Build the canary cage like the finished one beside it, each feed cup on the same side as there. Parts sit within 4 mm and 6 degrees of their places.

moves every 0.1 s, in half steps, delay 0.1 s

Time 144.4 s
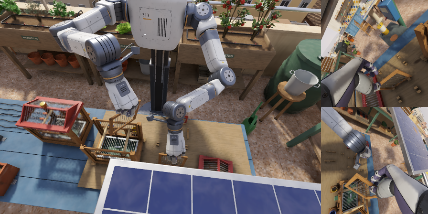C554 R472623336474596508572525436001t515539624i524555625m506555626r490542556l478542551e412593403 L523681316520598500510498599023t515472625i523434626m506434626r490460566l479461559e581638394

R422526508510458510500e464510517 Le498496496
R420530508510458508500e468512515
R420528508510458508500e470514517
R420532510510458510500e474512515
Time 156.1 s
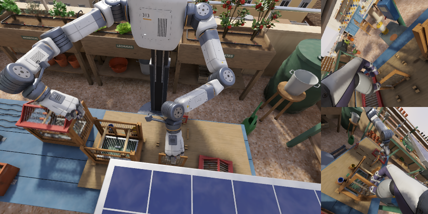C554 R423640340499600501599501490001t515539625i524555625m507555626r490543556l478542551e390608417 L523681316521598500510498599023t515472625i523434626m506434626r490460566l479461559e581637393

R500532500
R500544500
R500554500
R500568500
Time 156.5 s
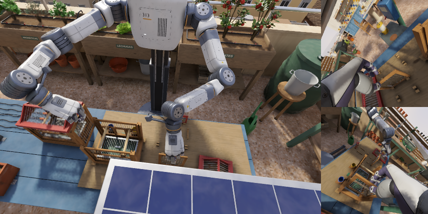C554 R423648340499600501599501490001t515539625i524555625m507555626r490543556l478542551e390611418 L523681316521598500510498599023t515472625i523434626m506434626r490460566l479461559e581637393

R500576500
R500582500
R500580500
R500578500
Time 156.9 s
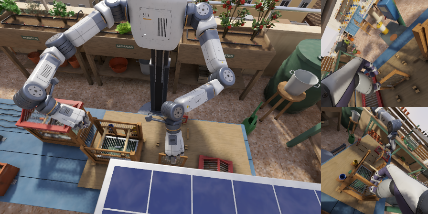C554 R423663340499600501599501490001t515539625i524555625m507555626r490543556l478542551e391619418 L523681316521598500510498599023t515472625i523434626m506434626r490460566l479461559e581637393

R500568500e508522500
R500550500
R500536500t501512496i498494498m499494498
R500524500t500504499i499498499m500498499
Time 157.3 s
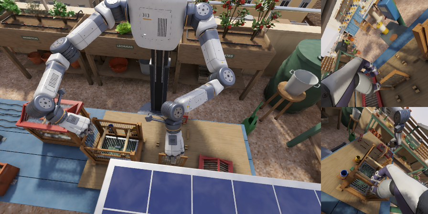C554 R423676340499600501599501490001t515539625i524555625m507555626r490543556l478542551e393623418 L523681316521598500510498599023t515472625i523434626m506434626r490460566l479461559e581637393

R500516500t500499500i500501500m500501500
R500508500t500497500i501503500m500503500
Rt500495500i500505500m500505500
R500500500t500488499i500512500m500512499r500498503l500498504
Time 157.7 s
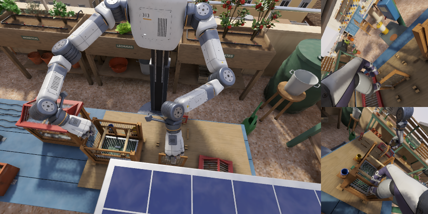C554 R423679340499600501599501490006t515536625i524557625m507557626r490543556l478542551e394624418 L523681316521598500510498599023t515472625i523434626m506434626r490460566l479461559e581637393

Rt500491499i500509500r500499503l500499503
Rm499506500r500498506l501498505
Rt500499500m499501500r500499504l501499503
hold
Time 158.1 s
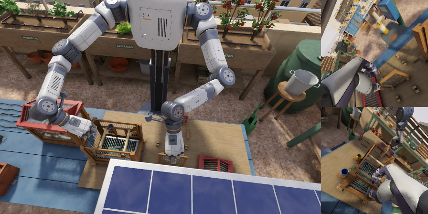C554 R423679340499600501599501490026t515526624i524567625m507568625r490541561l478539555e394624418 L523681316521598500510498599023t515472625i523434626m506434626r490460566l479461559e581637393

Rr500500502l500500502 L502510502
Rr500500502 L504524504498500500500
Rr500500502l500500502 L506536506496500500500
Rr500500502 L506538504t500496500i500504500m500504500
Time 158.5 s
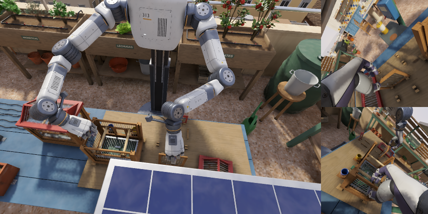C554 R423679340499600501599501490026t515526624i524567625m506568625r490541564l478539558e394624418 L524684317521598499510499600023t515472625i523434626m506434626r490460566l479461559e581639395

Rl501500502 L506532502t500494500i500506500m500506500
L504524502i500506500m500506500
L502514500t500495500i500506500m500506500
Lt500495500i500506500m500506500
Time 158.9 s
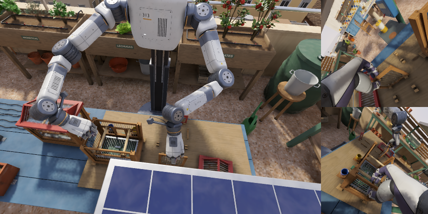C554 R423679340499600501599501490026t515526624i524567625m506568625r490541566l479539560e394624418 L525689317521598498510500600011t515466625i524441626m506440626r490460566l479461559e582641396

Lt500495500i500506500m500506500
Lt500495500i500506500m500506500
Lt500495498i499503498m500502498
Lt501489496i499505497m499504497r500499498l500500498
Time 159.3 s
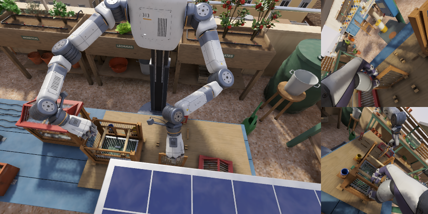C554 R423679340499600501599501490026t515526624i524567625m506568625r490541566l479539560e394624418 L525690317521598498510500600003t515464625i524446627m507446627r490460566l479461559e582641396

Lt502483493i498507496m499506496r500500497l500500497
hold
Li498509497m500508496r500500497l501499497
Lr500500497
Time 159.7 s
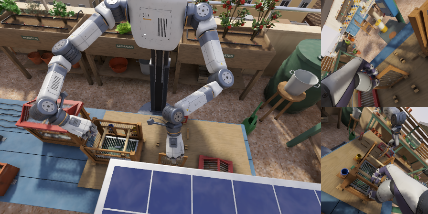C554 R423679340499600501599501490026t515526624i524567625m506568625r490541566l479539560e394624418 L525690317521598498510500600001t515462624i524446625m506445625r490460563l479461557e582642396

Ll501499498
L500496500r500499497l500500498
L500490500
R500496500 L500478500r500499497l500500498
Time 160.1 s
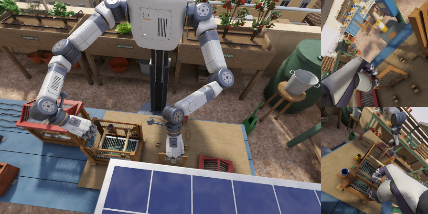C554 R423679340499600501599501490026t515526624i524567625m506568625r490541566l479539560e394624418 L525690317521598498510500600001t515462624i524446626m507446625r490459559l479460554e582641396

R500488500 L498462502
R500472502 L492444504500506498500
R502456506498500500500 L478428508502516496500r500499499l500499499
R508448516492500500500t500494500i500506500m500506500 L464416511504526494500e495458476
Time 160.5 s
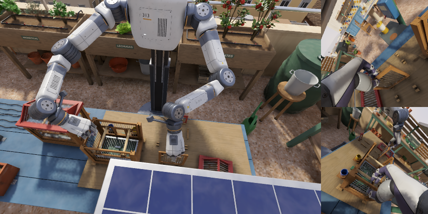C554 R423675340499600501599501490026t515526624i524567625m506568625r490541566l479539560e392622419 L524681318521598498513499599001t515462624i524446626m507446625r490459557l478460552e582638394

R517458534480500502500 L450406515506534492500
R527476557470500503500m500504500 L446404519506538490500r500499499l500499499
R534490577462500503500 L446406521506538490500
R540498589456500503500e426502614 L448404519506538490500
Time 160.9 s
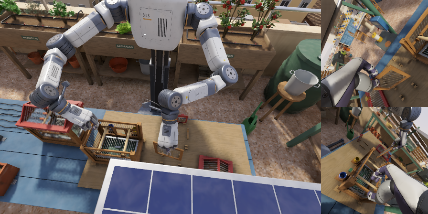C554 R427668347497599485599502489037t515521624i524573625m506573625r490541566l479539560e379623434 L514663321526596496535494593001t515462624i524446626m507446625r490458556l478458551e579628388

R546506593454498503500 L448406519508538490500
R548512595452498503500 L446404519508538490500
R550522593452498503500 L444406519508540490500
R546530589454498503500 L446412519506540490500
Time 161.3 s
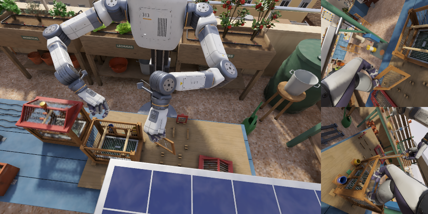C554 R435669365494589454599501489037t515521624i524573625m506573625r490541566l479539560e368622457 L504643324531595493558487580001t515462624i524446626m507446625r490457556l478458551e571618383

R542536581458498503500 L450430517506536492500
R537538571462500503500 L456452515506530492500
R535542563466500503500 L462470511506528492500
R531542557468498503500 L464482511504526494500
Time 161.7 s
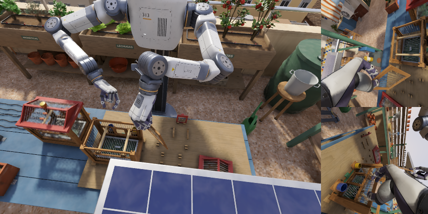C554 R443676380492572431599500489037t515521624i524573625m506573625r490541566l479539560e365624471 L494630328535593489575479563001t515462624i524446626m507446625r490457556l478458551e563610381

R527540553470498503500 L464492511504526494500
R527542553470498503500e521556566 L462496513504528494500
R527542555470500503500e528562575 L456504517504532492500
R527542555470500503500e538564585 L448512519506538490500
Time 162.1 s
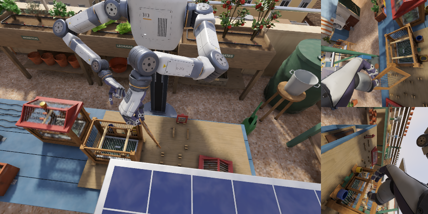C554 R448684390492556418600500490037t515521624i524573625m506573625r490541566l479539560e369635484 L486629330537592485584474547001t515462624i524446626m507446625r490457556l478458551e556608381

R521532542476500503500 L444514521506540490500
R511522528484500504500 L444512519506540490500
R504512512 L444514519506540490500
L444514519508540490500
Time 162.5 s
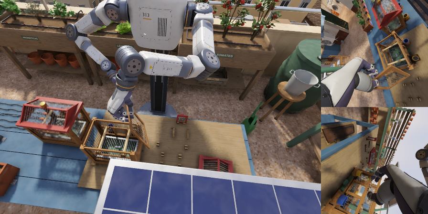C554 R452689398491543410599500490037t515521624i524573625m506573625r490541566l479539560e375643497 L475631334538590478592466521001t515462624i524446626m507446625r490457556l478458551e546606381

L450514517506538490500e450482507
L458512515506532492500e462478507
L472506511502522494500e478480506
L484504508502512498500e482486502
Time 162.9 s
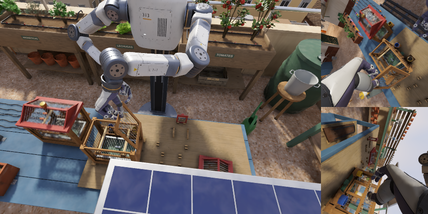C554 R452689397491543410599500490037t515521624i524573625m506573625r490541566l479539560e375643496 L465634337538589473592460496001t515462624i524446626m507446625r490457556l478458551e537602383

Le496492500
L500500500
L500500500500500500500
R500500500
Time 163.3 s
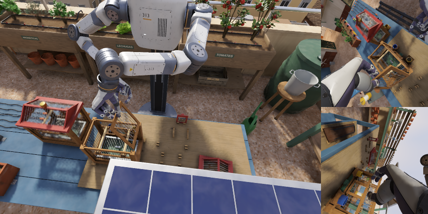C554 R452689398491543410600500490037t515521624i524573625m506573625r490541566l479539560e375643496 L464634337537588472591459493001t515462624i524446626m507446625r490457556l478458551e537601383

hold
hold
L498508500
L498516498e502500500
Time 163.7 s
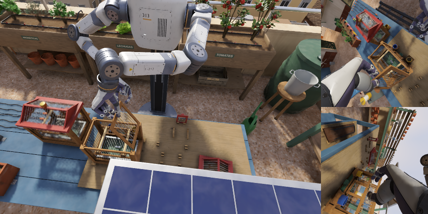C554 R452689398491543410600500490037t515521624i524573625m506573625r490541566l479539560e375643496 L464634337537588472591459493001t515462624i524446626m507446625r490457556l478458551e536601383

L496522498e504498500
L496522498500498502500e506498498
L498518502e508500498
L500508502498500502500e508496496
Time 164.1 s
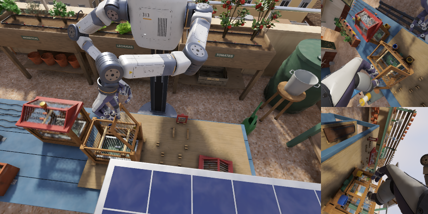C554 R452689398491543410600500490037t515521624i524573625m506573625r490541566l479539560e375643496 L463639337537589472591460493001t515462624i524446626m507446625r490457556l478458551e537601382

L500504502498500500500e506492498
L498502502498498500500e502488498
L496502502e500488500
L496502502498498500500t503484494m498507497e502488498
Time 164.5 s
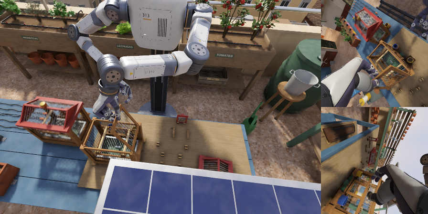C554 R452689398491543410600500490037t515521624i524573625m506573625r490541566l479539560e375643496 L463639337537588471591460494001t515462624i524446626m507446625r490457556l478458551e538599382

Le500488500
L498500500500498500500
L500500500
L500500502502500500500
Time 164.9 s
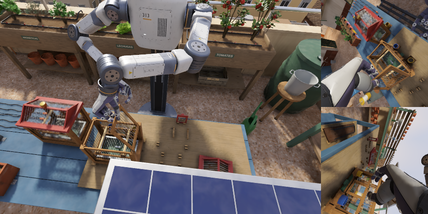C554 R452689398491543410600500490037t515521624i524573625m506573625r490541566l479539560e375643496 L463640337537588472591460496001t515462624i524446626m506446625r490457556l478458551e538598382

L500500500502500500500e498490500
L500500498504500500500e500486502
L500502496504500500500e498488502
L500504496506500500500e494490502
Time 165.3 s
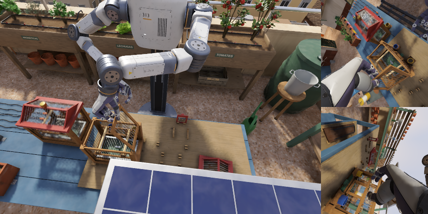C554 R452689398491543410600500490037t515521624i524573625m506573625r490541566l479539560e375644496 L463640337537589473592460495001t515462624i524446626m506446625r490457556l478458551e538596382

L498500494e490490502
L498500494504502500500e488490502
L498502498502504500500e490494500
L496500500502506500500
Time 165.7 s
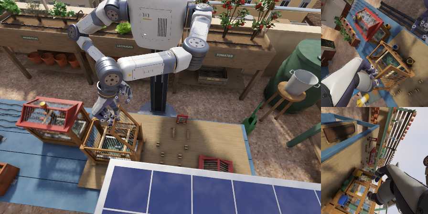C554 R452689398491543410600500490037t515521624i524573625m506573625r490541566l479539560e375643496 L462640336537590476591460493001t515462624i524446626m506446625r490457556l478458551e536594383

L496502504502506500500
L498500504502506502500
L510496500502504508500
L522492496502500516500t502485495i498510496m500506497
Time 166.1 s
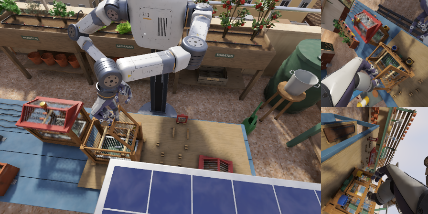C554 R452689398491543410600500490037t515521624i524573625m506573625r490541566l479539560e375643496 L462641337535590475591461489001t516462624i524446626m506446625r490457556l478458551e537595382

L534488493502498522500
L538488493503498524500
L540492493503498524500
L536496495503498524500
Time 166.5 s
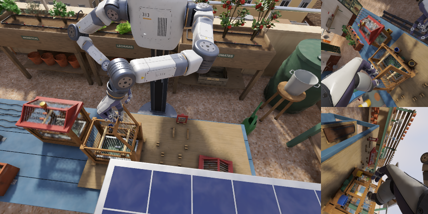C554 R452689398491543410600500490037t515521624i524573625m506573625r490541566l479539560e375643496 L468639336522595477596475489001t515462624i525446626m506446625r490457556l478458551e552599380

L536500495503498524500
L536500495504498522500
L532500495504498520500
L526500497502500516500
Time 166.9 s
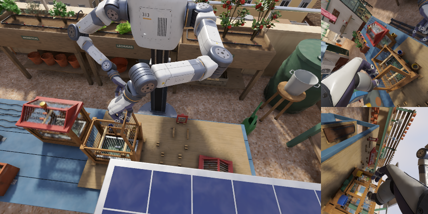C554 R452689398491543410600500490037t515521624i524573625m506573625r490541566l479539560e375643496 L474638335506598479599492490001t515462624i525446626m506446625r490457556l478458551e565604381

L514502498502500508500
hold
L498500502
L498500502
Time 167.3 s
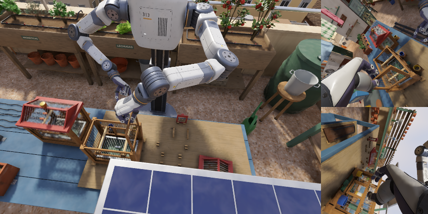C554 R452689398491543410600500490037t515521624i524573625m506573625r490541566l479539560e375643496 L477639334501598480600497490001t515462624i525446626m506446625r490457556l478458551e567606381

hold
hold
L502500500500500502500
L504502500e508498500
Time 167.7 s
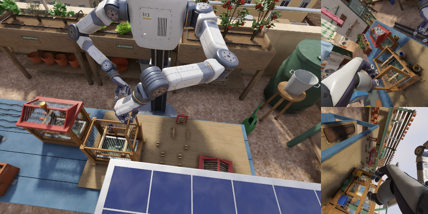C554 R452689398491543410600500490037t515521624i524573625m506573625r490541566l479539560e375643496 L477639334501598480599497490001t515462624i525446626m506446625r490457556l478458551e568606381

L510504498500500504500e516504502
L512506498500498506500e522508504
L512512498500498506500e520512504
L510520500500500504500
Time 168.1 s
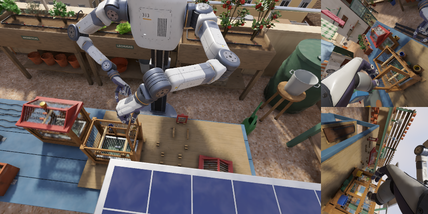C554 R452689398491543410600500490037t515521624i524573625m506573625r490541566l479539560e375643496 L478640334498598480600500491001t515462624i525447626m506446625r490457556l478458551e571607382

L506526500
L502532498500500502500
L500544500
L500554500
